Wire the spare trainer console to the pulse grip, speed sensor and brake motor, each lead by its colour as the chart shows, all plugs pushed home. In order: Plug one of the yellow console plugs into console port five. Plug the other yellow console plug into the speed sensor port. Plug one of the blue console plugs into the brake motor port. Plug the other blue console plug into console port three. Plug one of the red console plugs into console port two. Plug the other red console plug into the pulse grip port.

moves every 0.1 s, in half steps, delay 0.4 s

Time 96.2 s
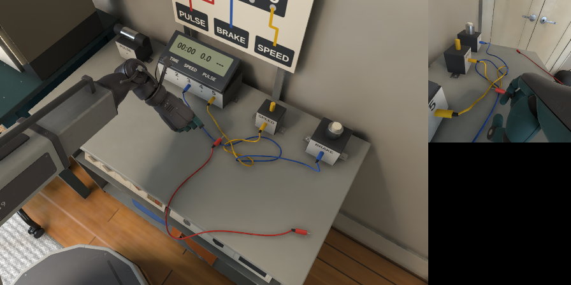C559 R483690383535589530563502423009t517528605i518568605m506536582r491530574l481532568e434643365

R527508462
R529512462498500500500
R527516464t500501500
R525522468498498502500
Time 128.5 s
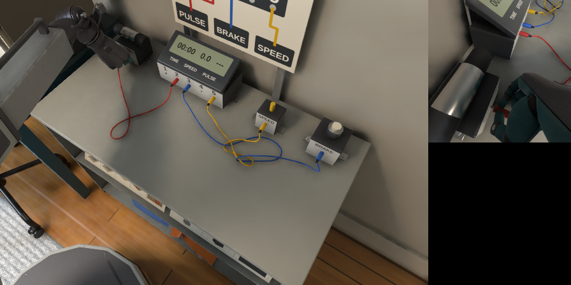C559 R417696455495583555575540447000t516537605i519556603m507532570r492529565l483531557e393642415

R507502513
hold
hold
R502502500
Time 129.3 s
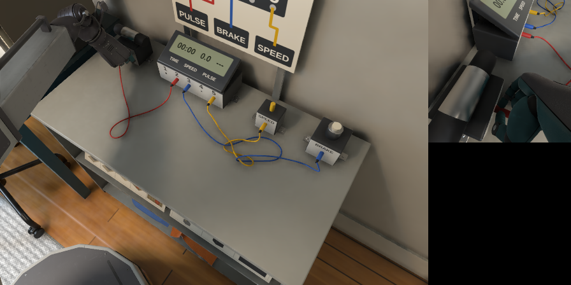C559 R418696457495583556575540447000t515538604i519556604m507532570r492529564l484531556e394642416

R500500498500500500500
hold
hold
hold
Rt504520486i504482486
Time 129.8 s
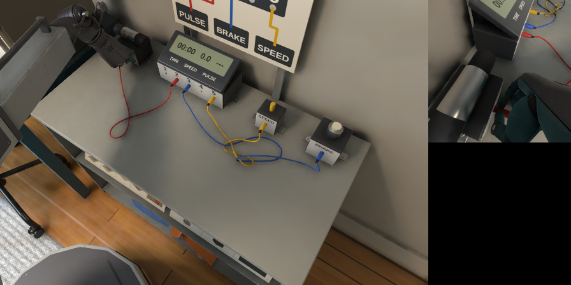C559 R418696456495583556575540447000t516537605i519556604m507532570r492529564l484531556e394642416

Rt502509495i502492495r500500499
R498502496t500499500i500501500r499500500l500500499
Rr499500500l499500500
Rt500499500i499501500r500500499l500500501
Rt499499499i499501500r501500500l501500501
Rt499497501i499502501
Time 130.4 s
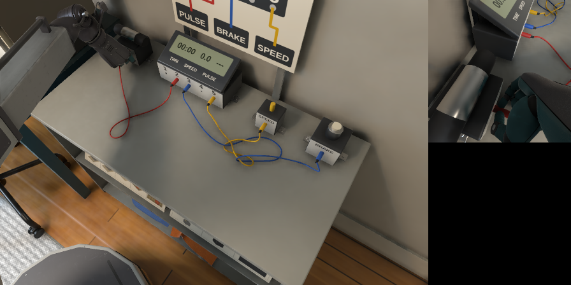C559 R418696456495583556575540447000t516537605i520557604m507532570r492529565l483531556e394642416

Rt499494500i498507502m500500503r500500503l500500502
Rt501491500i498511501m500501508r499501507l499500505
Rt501490499i498512501m500500509r499501505l499501510
Rt501491501i499510500m500502510r499502508
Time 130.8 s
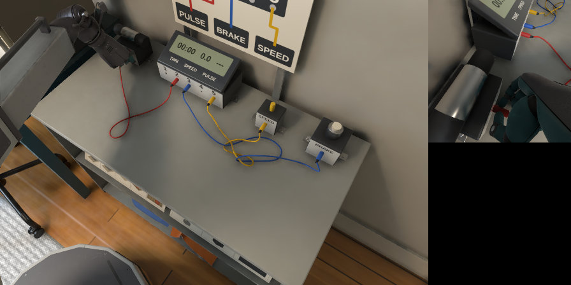C559 R418696456495583555575540447000t516535605i519559604m507532570r493529565l483531556e394642416

Rt500494501i499506500m500502508r500501503
Rm500503507r500501503
Rr500501503l500501502
Rl500501502
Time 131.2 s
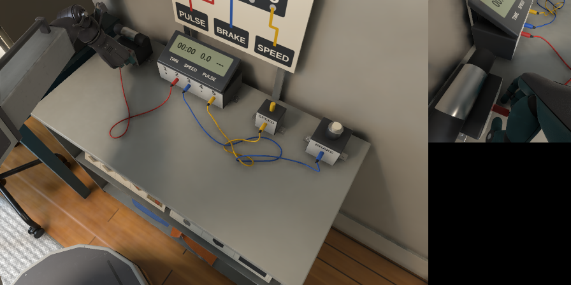C559 R417696456495583555575540447015t516523605i517572606m507533579r492530573l482531565e394642416

Rl500500504
Rl500500503
R498496496
R497490492
R493478485502500500500
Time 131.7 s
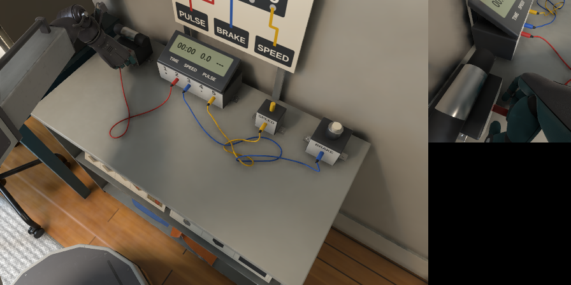C559 R417696456495583555575540447020t516520606i517575606m507536586r492532578l482532569e394642416

R488466479504500500500
R482452470504498500500
R477444464
R475444462502500500500
R475444462500502500500
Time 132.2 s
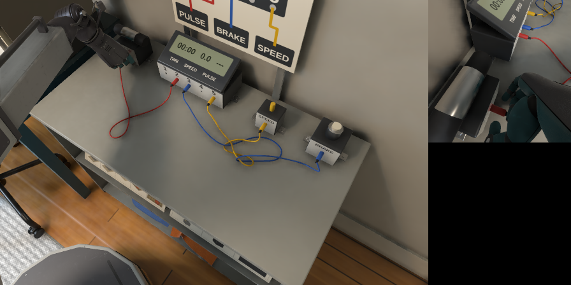C559 R416693454495582556575541447020t516520606i517575606m507536586r492532578l482532570e392638412

R475446460
R473446460498500500500
R473450460496500500500
R475452462496502502500
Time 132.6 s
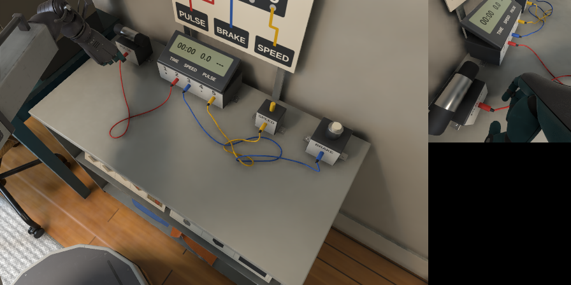C559 R411680446495581558575542448020t516520606i517575606m507536586r492532578l482532570e388628403

R479458464496502502500
R479462466
R482470472
R486476479
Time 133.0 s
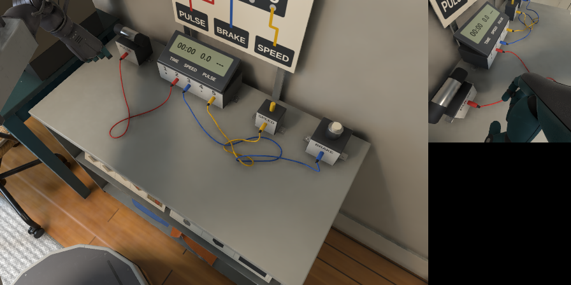C559 R405668437495583556575540447020t516520606i517575606m507536586r492532578l482532570e382617395

R491486485
R495492490
R499496494
hold
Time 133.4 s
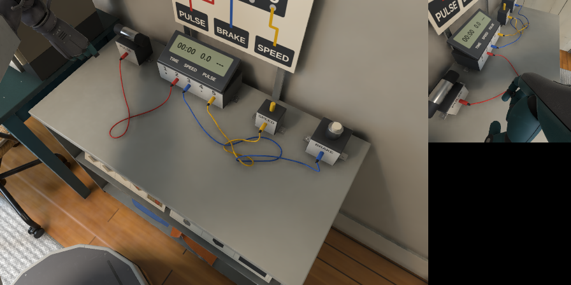C559 R401660431495583555574540446020t516520606i517575606m507536586r492532578l482532570e379611390

hold
hold
hold
hold
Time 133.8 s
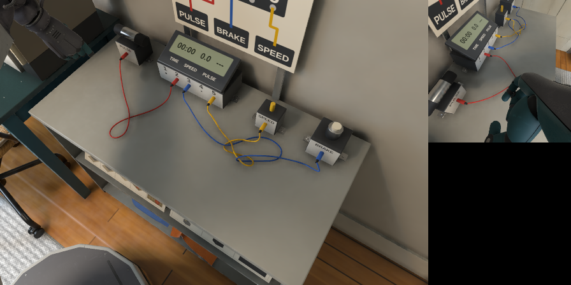C559 R399659429495583555574540446020t516520606i517575606m507536586r492532578l482532570e378610389

hold
hold
hold
hold
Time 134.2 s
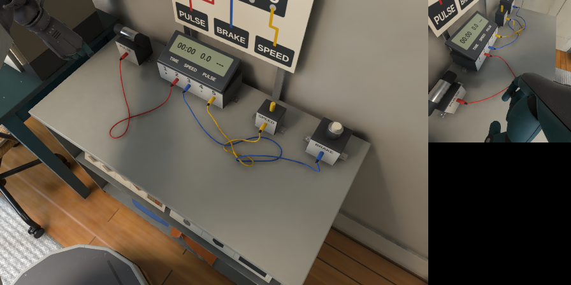C559 R399659429495583555574540446020t516520606i517575606m507536586r492532578l482532570e378610389

hold
hold
hold
hold
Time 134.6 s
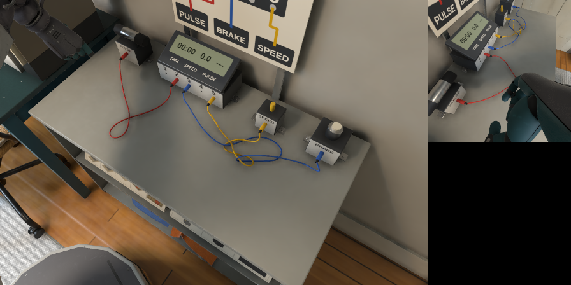C559 R399659429495583555574540446020t516520606i517575606m507536586r492532578l482532570e378610389

done
